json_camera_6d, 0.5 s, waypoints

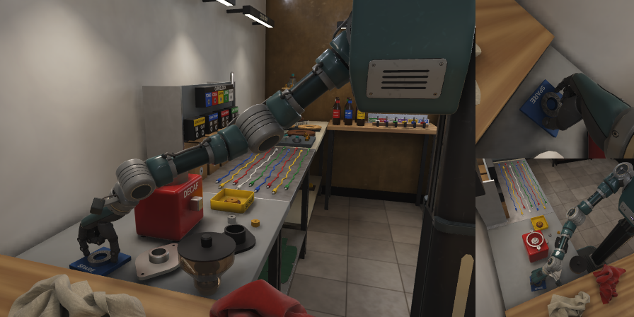R -331 229 813, -1 97 25, -94 -9 31, 43, tips 15 6 124, 14 87 125, 6 43 74, -10 40 66, -22 40 59. Base. Camera 1167, -1 -97 -25
{"arm": {"position": [-0.331, 0.229, 0.813], "rotation": [-0.327, 0.230, -0.916, -0.945, -0.094, 0.314], "gripper": 0.043, "thumb": [0.015, 0.006, 0.124], "index": [0.014, 0.087, 0.125], "middle": [0.006, 0.043, 0.074], "ring": [-0.010, 0.040, 0.066], "little": [-0.022, 0.040, 0.059]}, "base": [0.000, 0.000, 0.000]}

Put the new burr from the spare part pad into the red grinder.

{"arm": {"position": [-0.330, 0.232, 0.814], "rotation": [-0.327, 0.229, -0.917, -0.945, -0.095, 0.313], "gripper": 0.038, "thumb": [0.015, 0.012, 0.124], "index": [0.014, 0.082, 0.125], "middle": [0.006, 0.043, 0.075], "ring": [-0.010, 0.040, 0.066], "little": [-0.022, 0.040, 0.059]}, "base": [0.000, 0.000, 0.000]}
